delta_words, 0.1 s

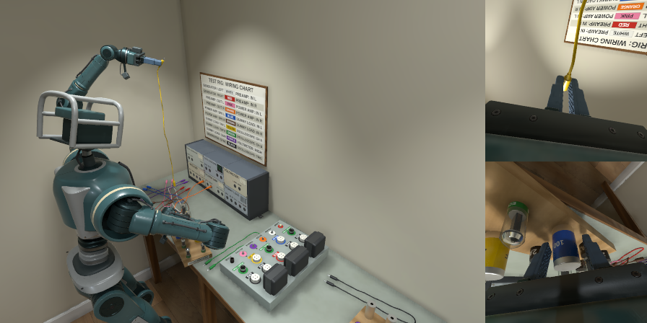R -327 928 1114, 4 86 50, -100 -1 10, 52. L -372 175 1352, 97 23 7, -8 0 100, 10. Base. Camera 1779, -1 44 90, 100 2 0

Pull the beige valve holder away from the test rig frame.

R right 1 up 8 L right 0 close 10
